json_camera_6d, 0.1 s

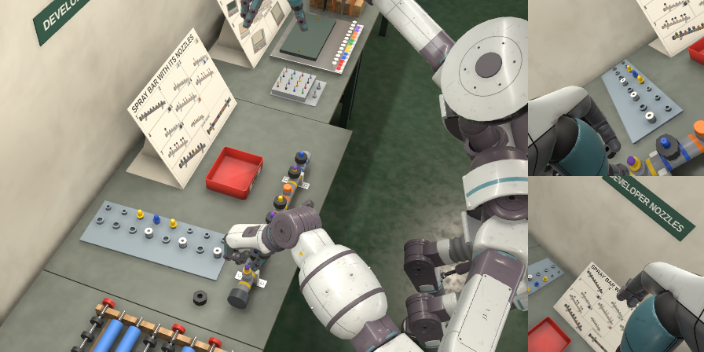R 28 -388 1581, -4 68 73, -99 -10 4, 119, tips 21 -14 152, 30 130 154, 6 130 155. L -44 210 1522, -5 67 74, 94 28 -20, 9, tips 22 -37 153, 24 -78 155, 8 -54 93. Base. Camera 1398, 4 -68 -73
{"right": {"position": [0.028, -0.388, 1.581], "rotation": [-0.103, 0.728, -0.677, -0.994, -0.101, 0.043], "gripper": 0.119, "thumb": [0.021, -0.014, 0.152], "index": [0.030, 0.130, 0.154], "middle": [0.006, 0.130, 0.155]}, "left": {"position": [-0.044, 0.210, 1.522], "rotation": [0.343, -0.683, 0.645, 0.938, 0.284, -0.198], "gripper": 0.009, "thumb": [0.022, -0.037, 0.153], "index": [0.024, -0.078, 0.155], "middle": [0.008, -0.054, 0.093]}, "base": [0.000, 0.000, 0.000]}

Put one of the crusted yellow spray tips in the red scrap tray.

{"right": {"position": [0.028, -0.388, 1.580], "rotation": [-0.103, 0.728, -0.677, -0.994, -0.101, 0.043], "gripper": 0.119, "thumb": [0.021, -0.014, 0.152], "index": [0.030, 0.130, 0.154], "middle": [0.006, 0.130, 0.155]}, "left": {"position": [-0.043, 0.210, 1.524], "rotation": [0.343, -0.684, 0.644, 0.938, 0.282, -0.199], "gripper": 0.007, "thumb": [0.022, -0.037, 0.154], "index": [0.024, -0.080, 0.155], "middle": [0.008, -0.054, 0.094]}, "base": [0.000, 0.000, 0.000]}
